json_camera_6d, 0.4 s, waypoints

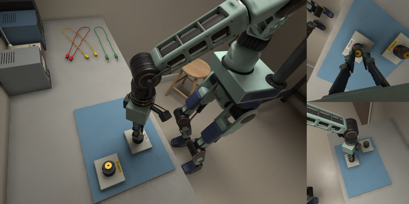R -53 105 640, -12 64 76, -31 70 -64, 22. Camera 645, 12 -64 -76
{"arm": {"position": [-0.053, 0.105, 0.640], "rotation": [0.943, 0.314, -0.113, -0.311, 0.704, -0.638], "gripper": 0.022}}

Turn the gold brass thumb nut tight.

{"arm": {"position": [-0.053, 0.105, 0.639], "rotation": [0.883, 0.420, -0.211, -0.455, 0.646, -0.613], "gripper": 0.015}}
